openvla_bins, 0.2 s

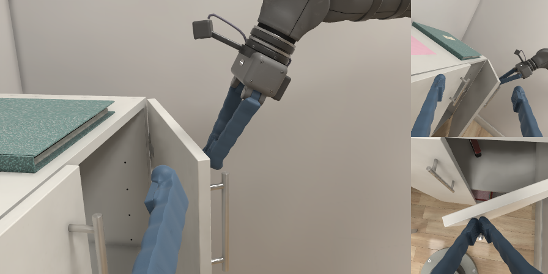R 9 29 616, -44 87 23, -13 -32 94, 0. L -86 64 265, -19 -25 95, 91 -40 8, 124. Camera 1006, -1 -95 -32

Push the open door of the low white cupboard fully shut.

104 131 121 128 137 136 0 128 128 128 128 128 128 255
